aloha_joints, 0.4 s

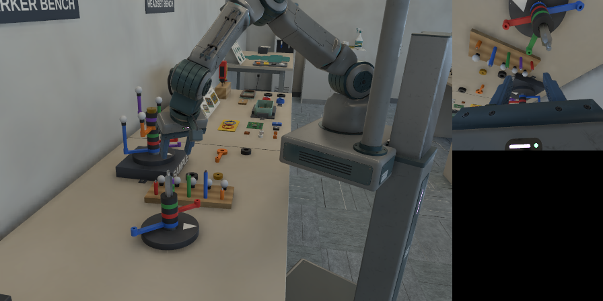R joints -55 52 38 82 -58 75 -48, 277 548 209, 42 -18 -89, 38 93 -1, 53. Torso joints 604. Base. Camera -360 1142 563, 58 -72 -37, -77 -63 3
[-0.959, 0.907, 0.670, 1.425, -1.008, 1.317, -0.833, 0.49, 0.604, 0.000, 0.000, 0.000]

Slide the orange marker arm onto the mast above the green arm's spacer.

[-0.688, 0.783, 0.696, 1.736, -0.941, 1.114, -0.747, 0.45, 0.605, 0.000, 0.000, 0.000]
